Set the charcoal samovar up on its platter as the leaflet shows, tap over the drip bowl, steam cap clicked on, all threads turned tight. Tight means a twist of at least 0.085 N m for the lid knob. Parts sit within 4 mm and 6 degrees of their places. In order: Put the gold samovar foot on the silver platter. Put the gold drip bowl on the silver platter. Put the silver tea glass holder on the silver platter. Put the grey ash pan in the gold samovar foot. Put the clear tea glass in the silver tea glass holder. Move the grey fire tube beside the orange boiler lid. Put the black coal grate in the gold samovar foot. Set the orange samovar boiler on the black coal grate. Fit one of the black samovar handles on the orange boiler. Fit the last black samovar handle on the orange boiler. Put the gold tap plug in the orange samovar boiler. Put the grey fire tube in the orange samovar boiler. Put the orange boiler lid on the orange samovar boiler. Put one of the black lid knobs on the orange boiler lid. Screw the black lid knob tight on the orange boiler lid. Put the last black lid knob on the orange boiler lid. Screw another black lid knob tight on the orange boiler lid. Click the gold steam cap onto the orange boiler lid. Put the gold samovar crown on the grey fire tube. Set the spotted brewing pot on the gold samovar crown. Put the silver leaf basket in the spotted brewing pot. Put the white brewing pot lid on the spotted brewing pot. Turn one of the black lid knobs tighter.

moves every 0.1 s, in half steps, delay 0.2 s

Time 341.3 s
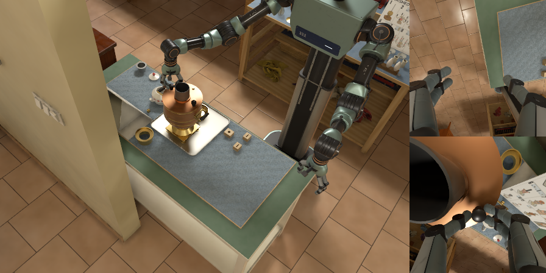C553 R470840588500600500400500501023t500480645i512520647m488519646e539788629 L615822440500600499444501583093t500555645i512445646m488446647e659781505

R504496504500394500500t500499500
R502498504500388500500
R500498502500390500500
R500496502500392500500t500503500i500496500m500497500
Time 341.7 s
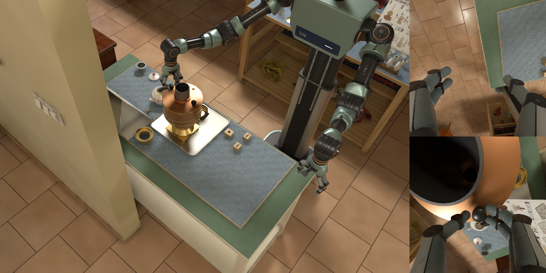C553 R470839588500600500419500442026t500478646i512521647m488521647e539788629 L615822440500600499444501583093t500555645i512445646m488446647e659781505

R502496502500408500500t500504499i500497499m500497499
R502498504500426500500t500503500i500497500m500497500
R502498504500456500500t500504499i500497499m500497499
R504498502500488500500t500507497i500494498m500495498
